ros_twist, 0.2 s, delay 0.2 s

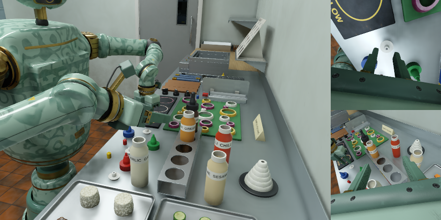R 496 -180 1145, 45 80 -41, 87 -49 0, 72. L 352 180 942, 0 -1 -100, 87 -50 0, 34. Base. Camera 659 -699 1387, -23 89 -39, 97 26 2

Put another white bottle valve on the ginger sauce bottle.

right_twist: {linear: {x: 0.000, y: 0.000, z: 0.000}, angular: {x: 0.00, y: 0.00, z: 0.00}}
right_gripper: {position: 0.072}
left_twist: {linear: {x: 0.002, y: -0.003, z: -0.026}, angular: {x: 0.00, y: 0.00, z: 0.00}}
left_gripper: {position: 0.034}
cmd_vel: {linear: {x: 0.000, y: 0.000}, angular: {z: 0.00}}
